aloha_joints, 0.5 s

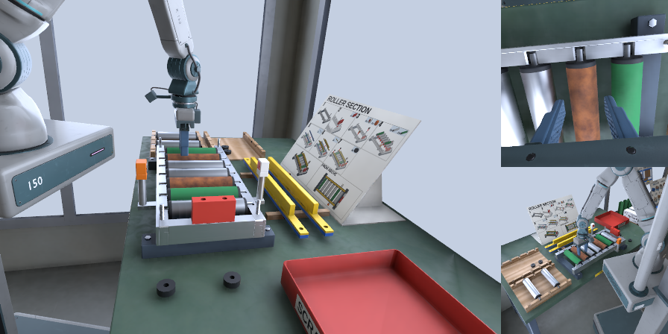R joints -30 32 19 126 -24 25 46, 337 286 94, 0 1 -100, -37 93 1, 49. Torso joints 571. Base. Camera 601 -544 367, -7 94 -34, 99 11 9
[-0.515, 0.555, 0.332, 2.207, -0.416, 0.429, 0.797, 0.44, 0.571, 0.000, 0.000, 0.000]

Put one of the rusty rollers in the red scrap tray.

[-0.565, 0.636, 0.267, 2.196, -0.457, 0.354, 0.830, 0.44, 0.571, 0.000, 0.000, 0.000]
